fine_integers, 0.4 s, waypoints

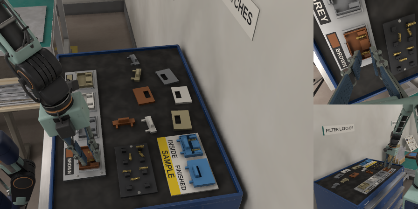R 403 -268 43, 24 -1 -97, 97 -1 24, 23. Camera 454 -837 716, 15 73 -67, 98 -18 2
40340,-26822,4340,21019,20825,2458,2256

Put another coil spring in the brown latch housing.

40382,-26748,3799,21046,20782,2454,2672
